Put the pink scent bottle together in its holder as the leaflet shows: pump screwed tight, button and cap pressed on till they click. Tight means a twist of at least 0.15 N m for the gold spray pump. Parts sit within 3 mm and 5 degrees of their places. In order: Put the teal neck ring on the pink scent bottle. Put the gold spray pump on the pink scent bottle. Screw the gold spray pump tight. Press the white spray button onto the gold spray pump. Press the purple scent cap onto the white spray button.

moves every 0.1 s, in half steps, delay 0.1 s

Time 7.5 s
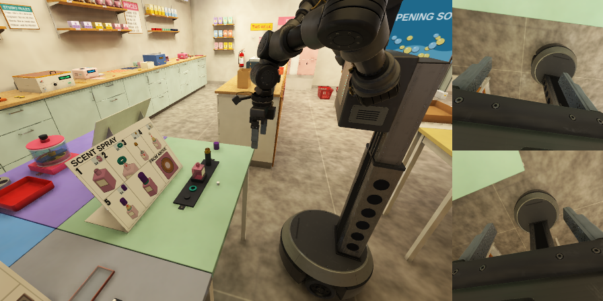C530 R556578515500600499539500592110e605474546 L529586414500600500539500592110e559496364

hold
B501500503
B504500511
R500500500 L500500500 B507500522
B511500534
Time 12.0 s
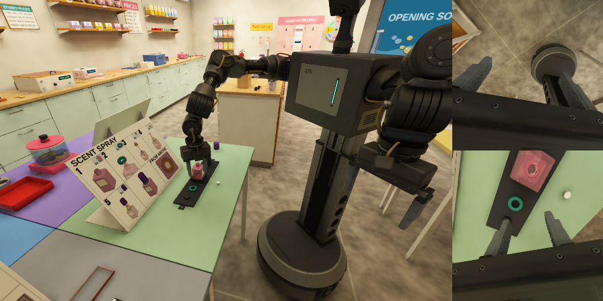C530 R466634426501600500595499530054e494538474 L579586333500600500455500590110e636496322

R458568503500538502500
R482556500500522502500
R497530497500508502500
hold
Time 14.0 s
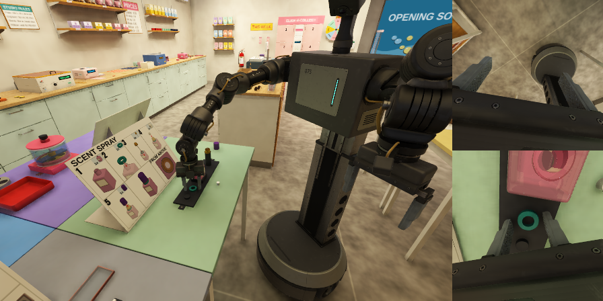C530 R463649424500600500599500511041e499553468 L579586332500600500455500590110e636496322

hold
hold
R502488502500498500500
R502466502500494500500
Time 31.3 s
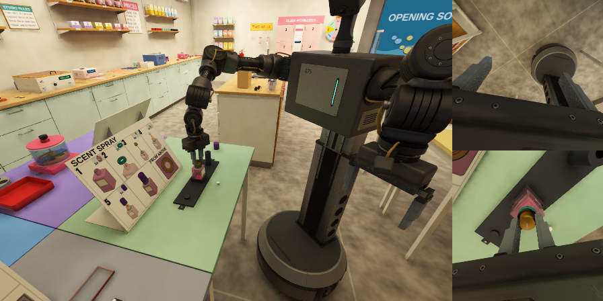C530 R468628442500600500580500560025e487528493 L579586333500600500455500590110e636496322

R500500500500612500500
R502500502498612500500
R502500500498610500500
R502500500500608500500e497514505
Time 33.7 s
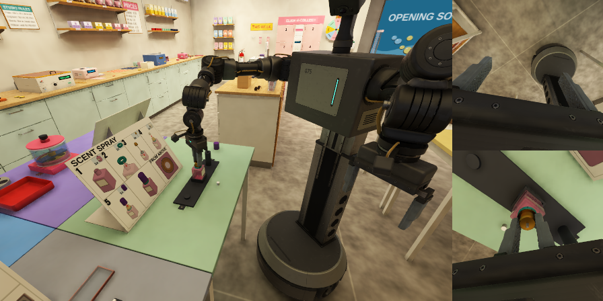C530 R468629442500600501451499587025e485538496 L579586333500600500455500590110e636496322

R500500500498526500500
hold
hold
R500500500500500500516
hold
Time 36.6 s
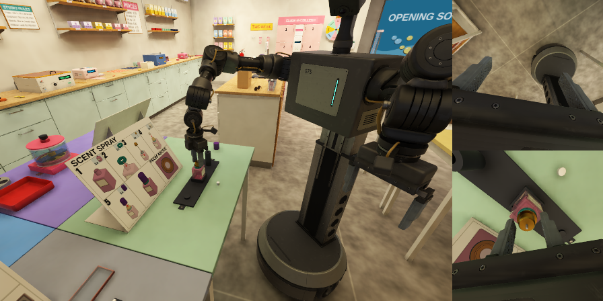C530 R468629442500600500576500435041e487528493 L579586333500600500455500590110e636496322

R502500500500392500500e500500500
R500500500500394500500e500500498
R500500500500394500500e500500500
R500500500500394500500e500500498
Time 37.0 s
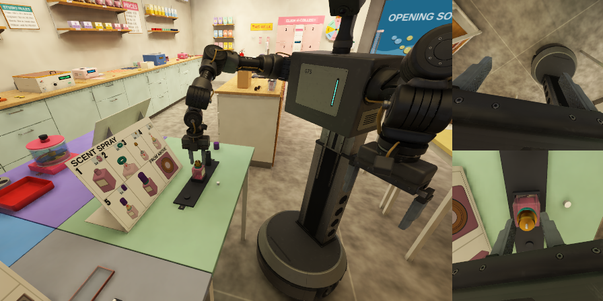C530 R468629442500600500600500498041e487528493 L579586333500600500455500590110e636496322

R500500502500400500500e500500500
R500500500500436500500
R502500500500474500500
hold
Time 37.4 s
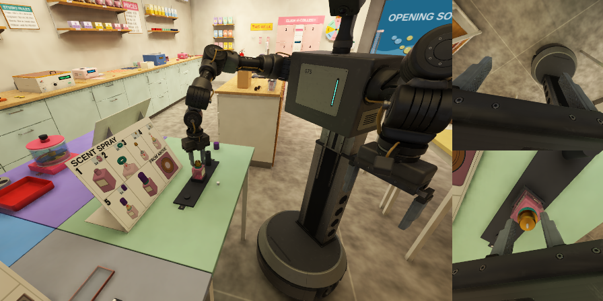C530 R468629442500600500580500560041e487528493 L579586333500600500455500590110e636496322

hold
R498498500500502500460
hold
R500500500
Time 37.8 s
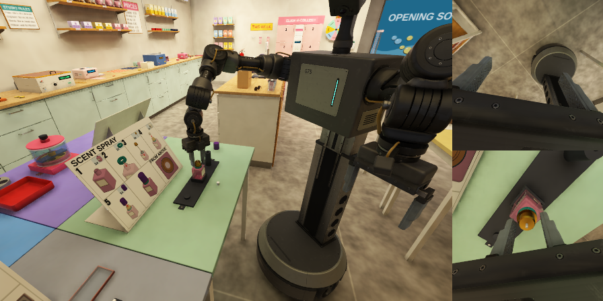C530 R468629442500600500579500561039e487528493 L579586333500600500455500590110e636496322

hold
R502500500500506500500
R502500500500544500500
R500500500500586500500
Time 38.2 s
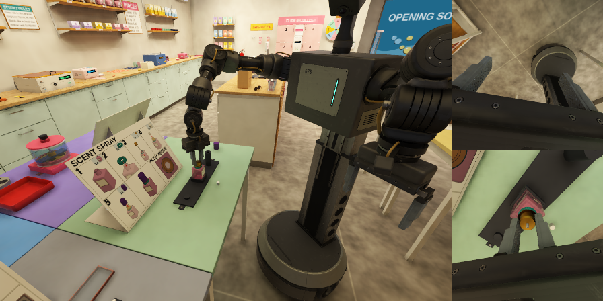C530 R468629442500600500580500560025e487528493 L579586333500600500455500590110e636496322

R500502502500606500500
R500502500500610500500
R502502500498612500500
R502502500498612500500
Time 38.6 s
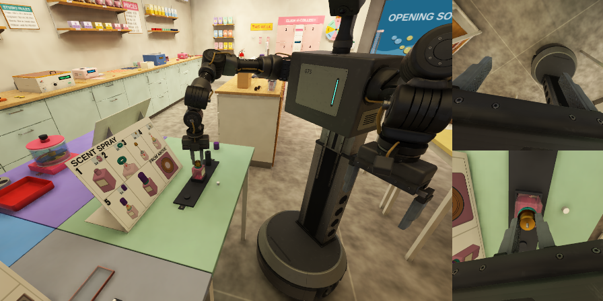C530 R468629442500600500600500495025e486533494 L579586333500600500455500590110e636496322

R502502500500610500500e497514505
R502502500500612500500
R502504500500610500500e500504498
R502504500498612498500
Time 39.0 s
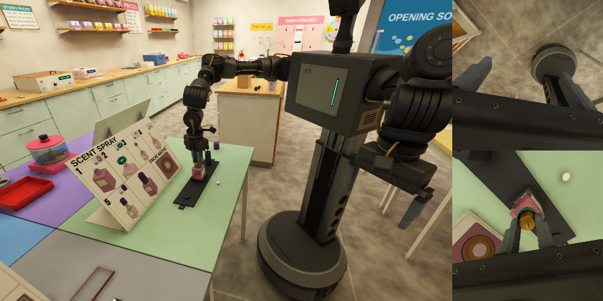C530 R468629442499600500565500424025e485537496 L579586333500600500455500590110e636496322

R502506500498612498500e500500500
R500506500500610500500
R502506500500610500500e503500497
R502508500500612500500e500502498 Le500502500
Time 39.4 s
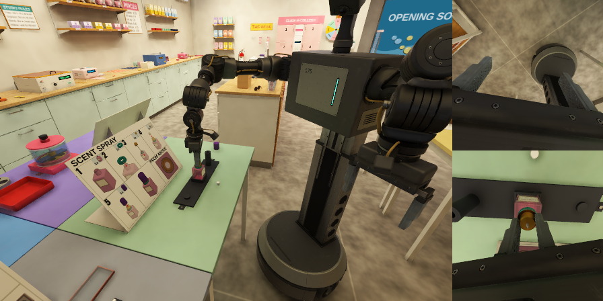C530 R468629442500600500481500402025e485537496 L579586333500600500455500590110e636496322

R502508500500610498500e501502496
R500508500500610498500e498506498
R500508500500612500500e501504496
R502508498500610500500e501502496
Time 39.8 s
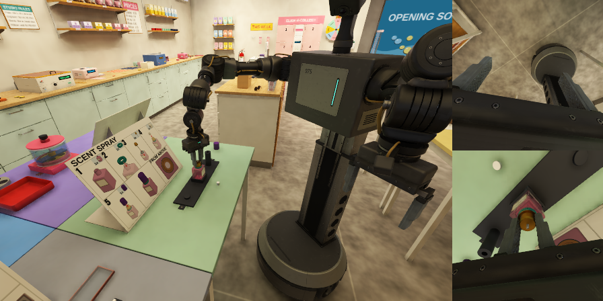C530 R468629443500600500422500438025e485537496 L579586333500600500455500590110e636496322

R502508498498610500500e500506502
R502508498498612500500e500508502
R502510500498612498500e500510502
R502510500498612498500e501504496
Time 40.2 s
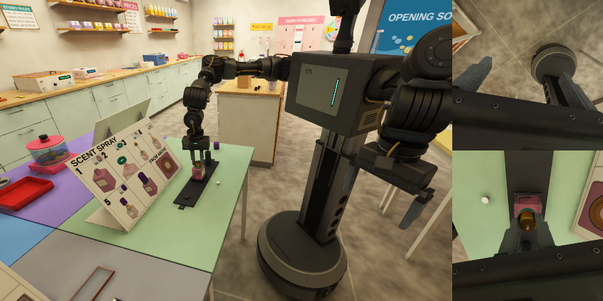C530 R468630442499600500403499523024e485538496 L579586333500600500455500590110e636496322

R502510500500610498500e498510500
R502510500500606498500e498518502
R502510500500588500500e502524502
R502508498500564500500e500514500
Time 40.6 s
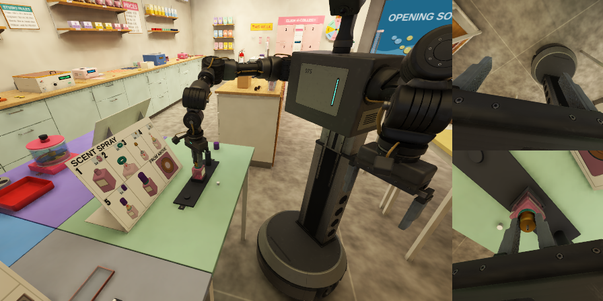C530 R468630443500600500440500580025e485539496 L579586333500600500455500590110e636496322

R502506498498544500500e499510504
R500506498498526500500
R498506498500512500500
hold
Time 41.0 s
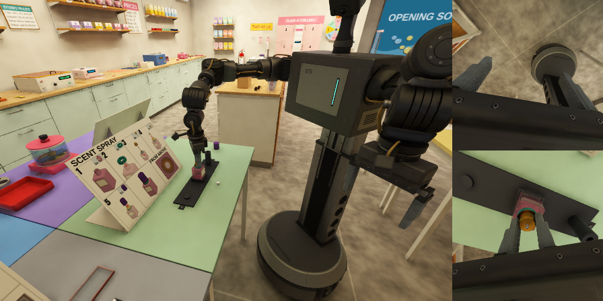C530 R468630443500600500471500596025e485541497 L579586333500600500455500590110e636496322

hold
R498506498500500500515
hold
hold
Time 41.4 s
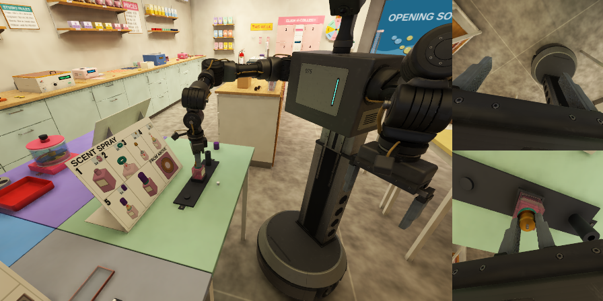C530 R468630443500600500473500596024e485541496 L579586333500600500455500590110e636496322

hold
R500498500
R500478500500490500500
R502460500500476500500e499456504
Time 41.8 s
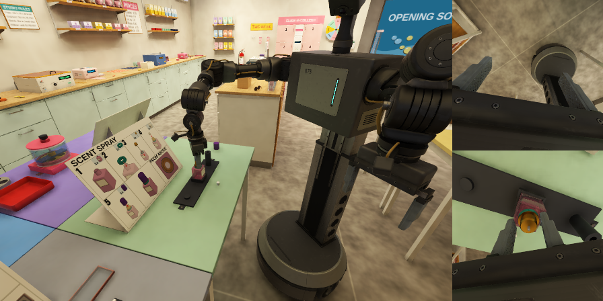C530 R468631442500600500472500596039e485541496 L579586332500600500455500590110e636496322

R515450495500448500500e505440497
R531454489500422500500
R549476482500406500500
R558500480500404500500
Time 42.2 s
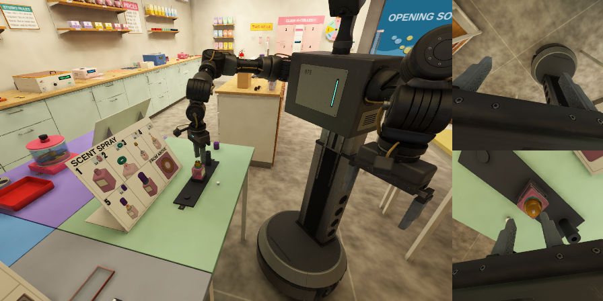C530 R474621440500600500428500569039e486530496 L579586332500600500455500590110e636496322

R560520481500404500500e508492475
R554528479500404500500e508496473
R547540482500404500500e506514475
R540552486502406500500e506524475
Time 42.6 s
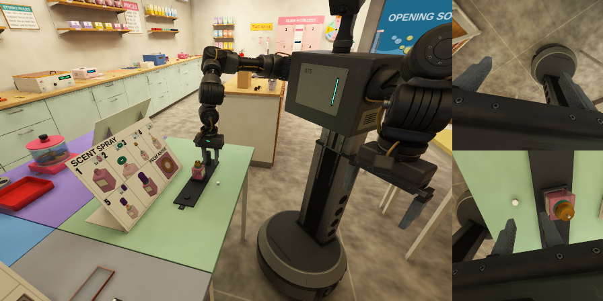C530 R484626436500600500401500515039e487529492 L579586333500600500455500590110e636496322

R529564490502406500500e506532473
R518572494500410500500e508536473
R509568496500432498500e504532480
R504552499500460500500e506526483
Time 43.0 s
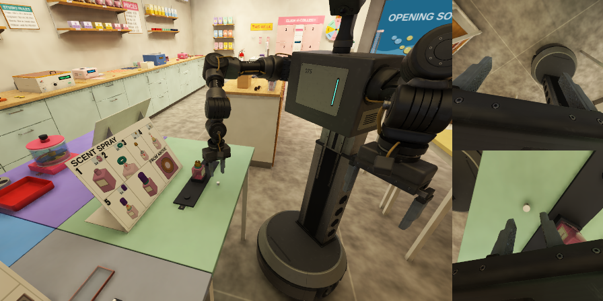C530 R490640435500600500412500452039e489535486 L579586333500600500455500590110e636496322

R500528500
R500510500498496500500
hold
R500500502500500500500
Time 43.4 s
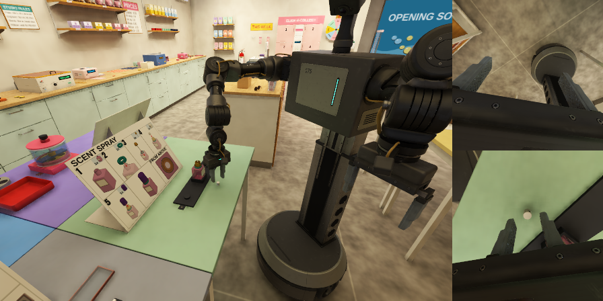C530 R490645434500600500419500442039e489539484 L579586332500600500455500590110e636496322

hold
hold
R502514498
R502528498
R502534498
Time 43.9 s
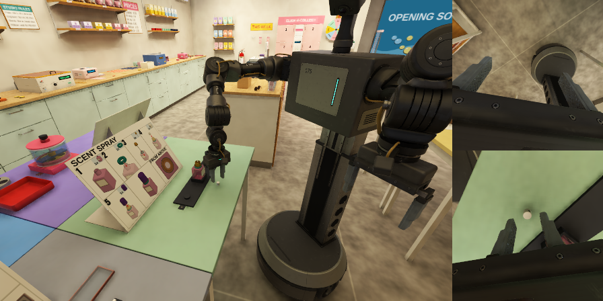C530 R490646434500600500419500442039e489540484 L579586333500600500455500590110e636496322

R500526500
R500516500
hold
hold
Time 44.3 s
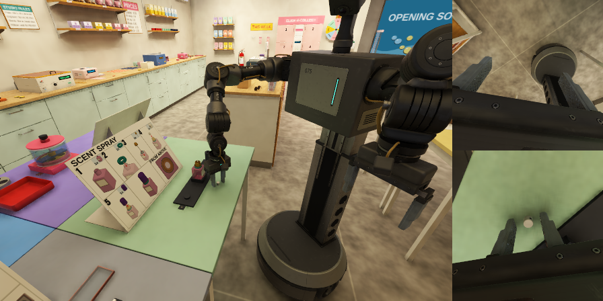C530 R490651434500600500419500442039e490544483 L579586332500600500455500590110e636496322

hold
R500500500500500500460
hold
hold
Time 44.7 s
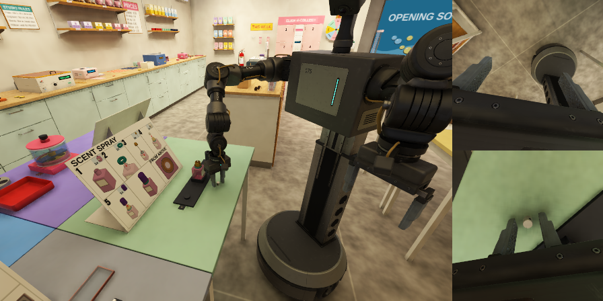C530 R490651434500600500419500442029e490544483 L579586333500600500455500590110e636496322

hold
hold
hold
R500486502
R498464502
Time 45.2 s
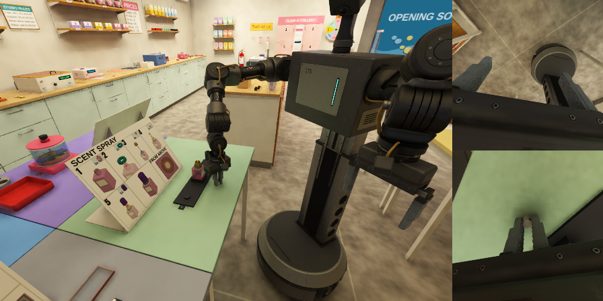C530 R490651434500600500419500442014e490544483 L579586333500600500455500590110e636496322

R491436504
R479414510
R462404514e493426531
R446408523e497428532
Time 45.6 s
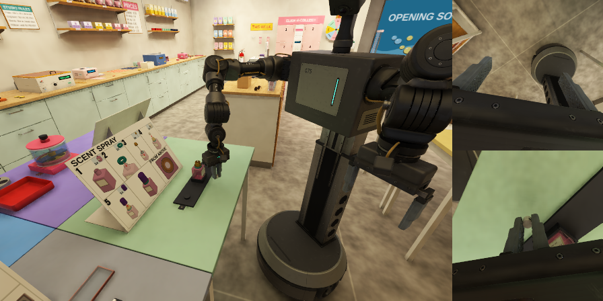C530 R487637435500600500419500442014e488532488 L579586332500600500455500590110e636496322

R435416526
R424424530
R433450526
R453492518
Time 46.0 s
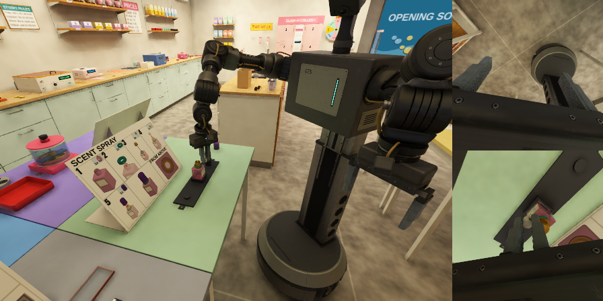C530 R475621440500600500419500442014e488523493 L579586333500600500455500590110e636496322

R475516509
hold
R498504500
hold
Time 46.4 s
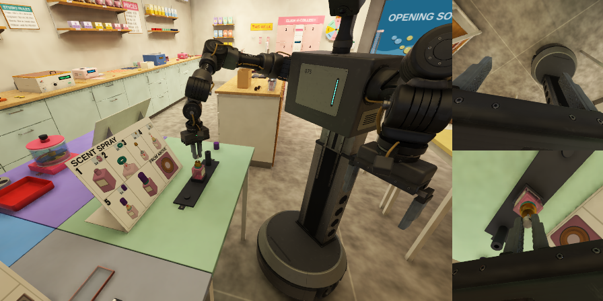C530 R468621443500600500419500442014e488523494 L579586333500600500455500590110e636496322

hold
R500508500
R500518500
R500520500
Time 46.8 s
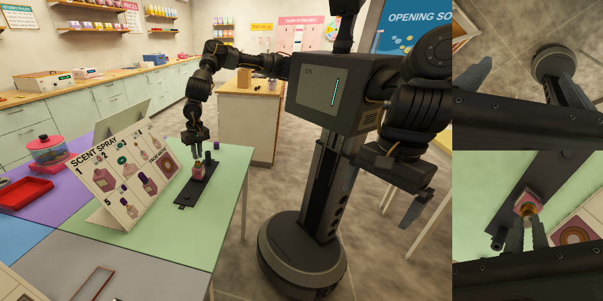C530 R468622443500600500419500442014e487523494 L579586333500600500455500590110e636496322

R500516500
R502516500
R500514500
R502512500
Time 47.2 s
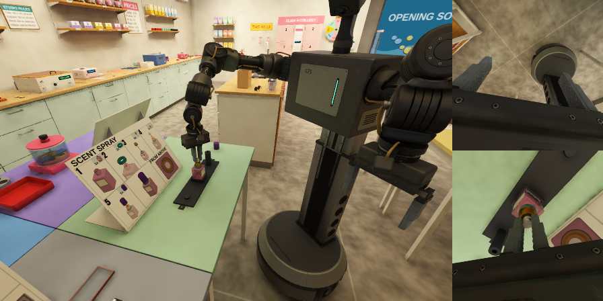C530 R468625443500600500419500442014e487526494 L579586333500600500455500590110e636496322

hold
R502502500
R502494500
hold
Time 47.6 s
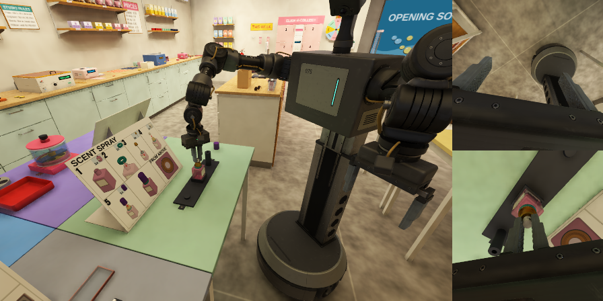C530 R468625443500600500419500442014e487526494 L579586333500600500455500590110e636496322

hold
R502494500
hold
R500498500
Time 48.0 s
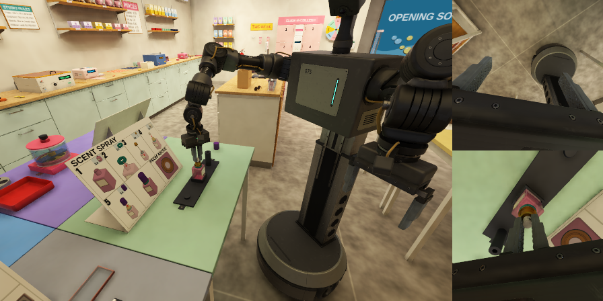C530 R468624443500600500419500442014e487526494 L579586333500600500455500590110e636496322

hold
R500502500
R500504500
R502506500
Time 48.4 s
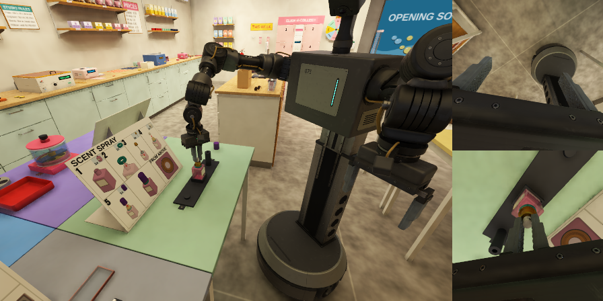C530 R468625442500600500419500442014e487526494 L579586333500600500455500590110e636496322

hold
hold
R500502500500500500540
R500502500500500500540
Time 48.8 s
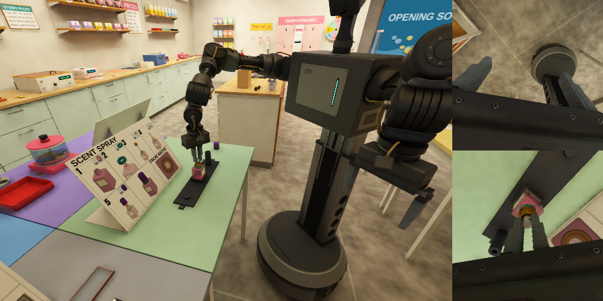C530 R468625442500600500419500442014e487526494 L579586333500600500455500590110e636496322

R500502500500500500540
hold
hold
hold
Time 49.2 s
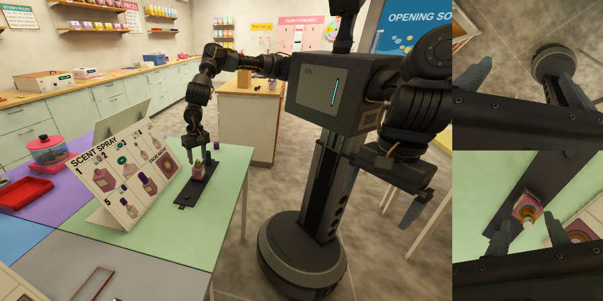C530 R468625442500600500419500442057e487526494 L579586333500600500455500590110e636496322

hold
R502486502
R501464506
R507460532e498460536
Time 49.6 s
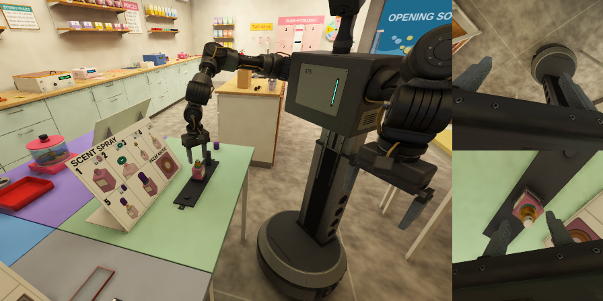C530 R468622443500600500419500442057e487524495 L579586332500600500455500590110e636496322

R515478569
R523498597
R523508608
R523512608
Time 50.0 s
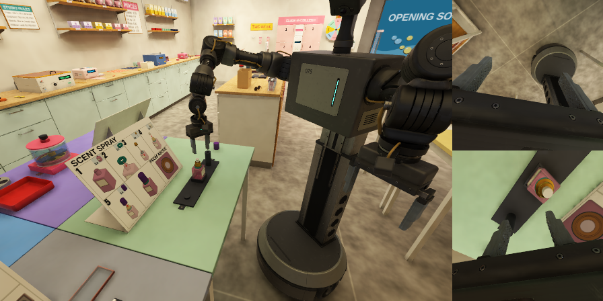C530 R472620458499600500419499442057e485520507 L579586332500600500455500590110e636496322

R523512606
R525512606e500516609
R525512606e506520610
R525514608e513522607
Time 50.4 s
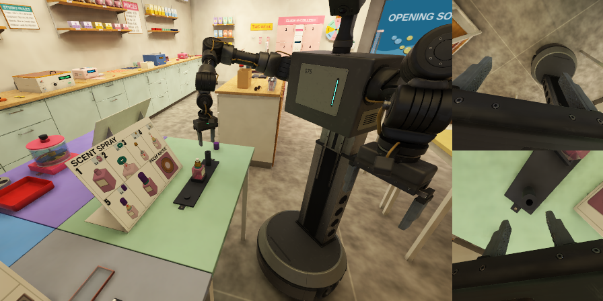C530 R477622480500600500419499442057e484521529 L579586332500600500455500590110e636496322

R523512606e519528607
R525512608e527530609
R523512606
R523526599
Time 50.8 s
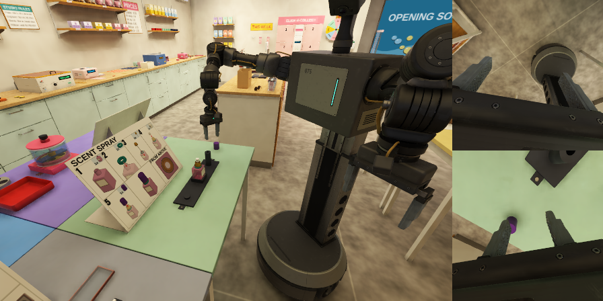C530 R482625502500600500419500442057e488526553 L579586333500600500455500590110e636496322

R521546587e535544582
R515558563e524550557
R506558530e508544520
R500542508
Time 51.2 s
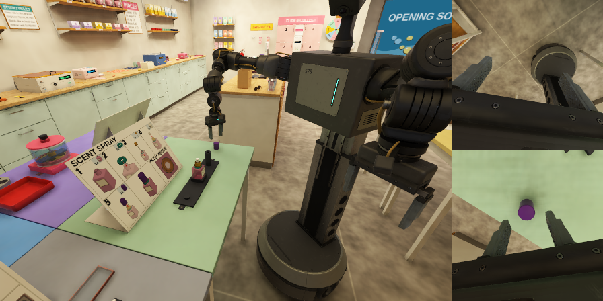C530 R485634518500600500419500442057e495535570 L579586333500600500455500590110e636496322

hold
R500502498
hold
hold
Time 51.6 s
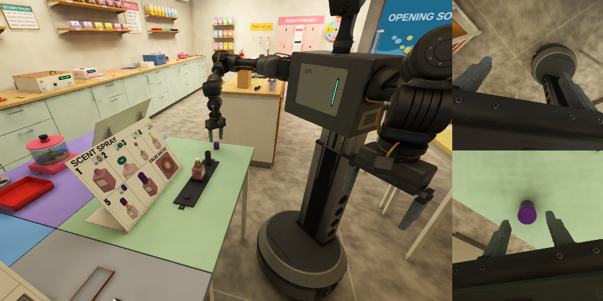C530 R485638519500600500419500442057e495538570 L579586332500600500455500590110e636496322

R500516500
R500540498
R502552498e495540493 Le500500500
R502548500e499540496
